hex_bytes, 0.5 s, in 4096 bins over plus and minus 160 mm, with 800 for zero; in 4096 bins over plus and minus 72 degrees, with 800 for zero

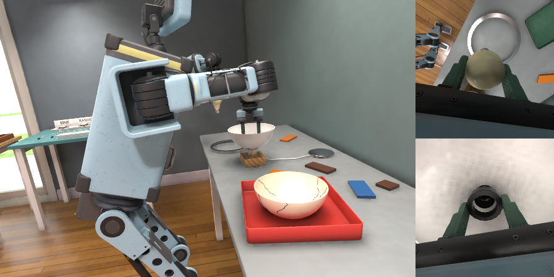R 164 312 1118, 0 100 1, 97 0 -23, 54. L 30 170 1383, -1 100 0, 89 1 46, 55. Base. Camera 438, -3 26 96, 100 10 0

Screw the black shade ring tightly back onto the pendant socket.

7FE8048EB8008008009048008008008008008008B0800800800
